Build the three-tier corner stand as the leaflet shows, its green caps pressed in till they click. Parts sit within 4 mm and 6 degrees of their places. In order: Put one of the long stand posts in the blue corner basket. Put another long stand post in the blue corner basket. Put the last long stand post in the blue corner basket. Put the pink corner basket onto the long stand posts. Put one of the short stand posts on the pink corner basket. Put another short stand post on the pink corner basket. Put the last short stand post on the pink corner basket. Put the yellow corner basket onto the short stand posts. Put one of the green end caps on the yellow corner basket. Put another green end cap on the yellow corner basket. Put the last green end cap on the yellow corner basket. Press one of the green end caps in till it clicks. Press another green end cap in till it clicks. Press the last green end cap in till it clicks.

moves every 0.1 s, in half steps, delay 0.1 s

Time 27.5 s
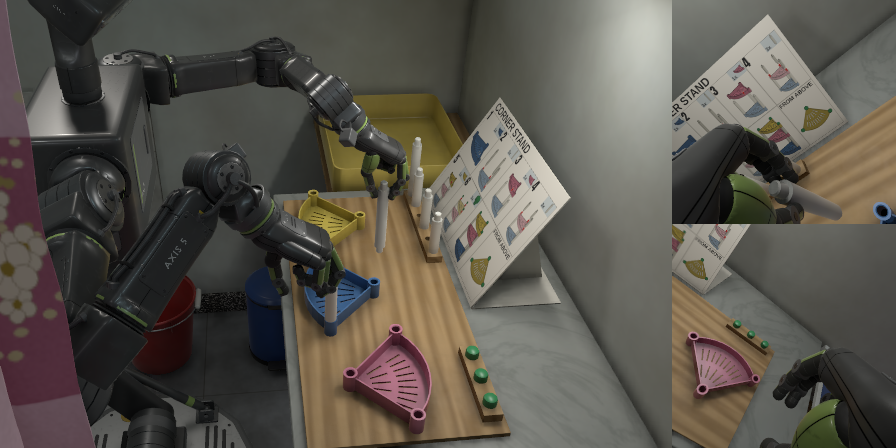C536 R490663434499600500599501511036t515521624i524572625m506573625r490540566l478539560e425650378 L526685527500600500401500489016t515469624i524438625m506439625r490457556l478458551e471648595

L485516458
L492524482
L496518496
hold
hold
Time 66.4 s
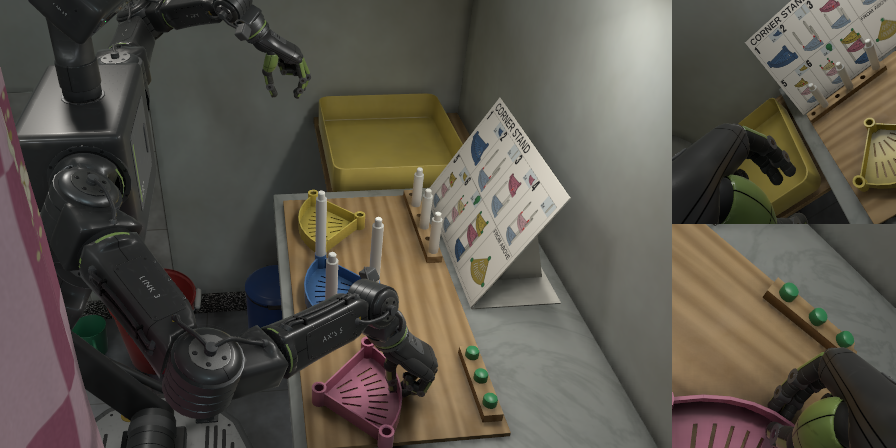C536 R531733450479598498597521511004t515537625i524557626m507555626r490540566l479539559e460667399 L476669606500600499401500489035t515478624i524428626m506428625r490460566l478461559e390644644

Rt500505498i499498499m500497498
Rt501514494i498495497m499494496r500501498l500500498
Rt502522491i498492496m499490494r500500497l501500497
Rt503522490i498490496m499489494r500500497
R497494500500498500500t503522491i498490496m499489494r500500497l501501497
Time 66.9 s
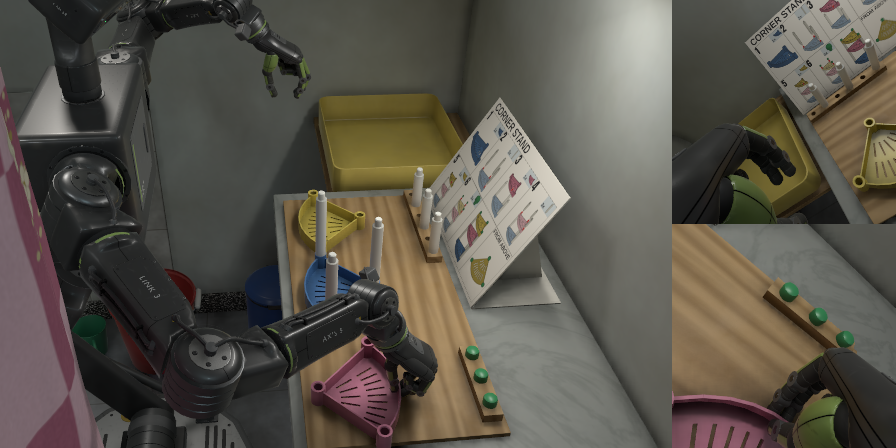C536 R531733450479598498597521511000t515539624i523553625m506553625r490540565l479539558e460667399 L476669606500600499401500489035t515478624i524428626m506428625r490460566l478461559e390644644

R497472503500492500500r500500497
R497448506500484500500r500500497l500500498
R495436511500470500500r500500497l500500498
R492432520500456500500
R491434524500452500500m497489494r500501498l500501498e507474498
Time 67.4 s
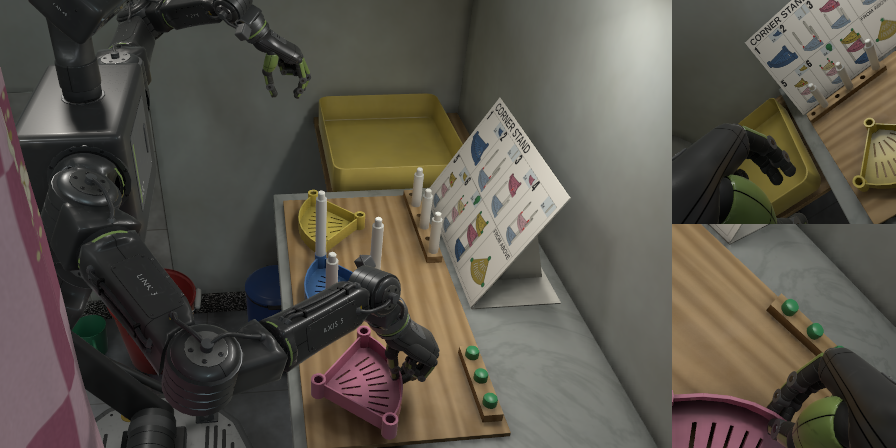C536 R531725452480598495595521524000t516540624i523553625m508553625r490540560l479540554e460664398 L476669606500600500401500489035t515478624i524428626m506428625r490460566l478461559e390644644

R491440527500450500500e511474502
R490446529500450500500
R490448529500452500500r499501499l500501499
R489452526500452500500
R489454526500450500500
